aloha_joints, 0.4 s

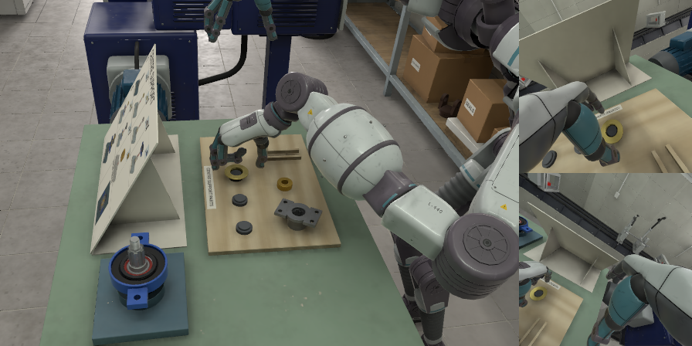R joints 120 41 -69 116 66 -98 69, 693 -85 1198, 0 0 -100, 100 0 0, 119, tips 21 -14 152, 30 130 154, 6 130 155. L joints 86 47 -60 118 45 -79 68, 720 109 962, 1 -20 -98, -100 -2 -1, 57, tips 21 -5 154, 21 -110 155, 8 -54 93. Torso joints 435. Base. Camera 842 1037 1658, -15 -78 -61, -99 14 5
[1.510, 0.824, -1.052, 2.066, 0.783, -1.377, 1.182, 0.48, 0.021, -0.005, 0.154, 0.021, -0.110, 0.155, 0.008, -0.054, 0.093, 2.097, 0.722, -1.206, 2.029, 1.152, -1.711, 1.196, 1.00, 0.021, -0.014, 0.152, 0.030, 0.130, 0.154, 0.006, 0.130, 0.155, 0.435, 0.000, 0.000, 0.000]

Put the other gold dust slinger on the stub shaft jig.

[1.488, 0.814, -1.061, 2.050, 0.759, -1.354, 1.176, 0.36, 0.021, -0.015, 0.149, 0.021, -0.101, 0.149, 0.008, -0.055, 0.094, 2.097, 0.722, -1.206, 2.030, 1.152, -1.711, 1.196, 1.00, 0.021, -0.014, 0.152, 0.030, 0.130, 0.154, 0.006, 0.130, 0.155, 0.435, 0.000, 0.000, 0.000]
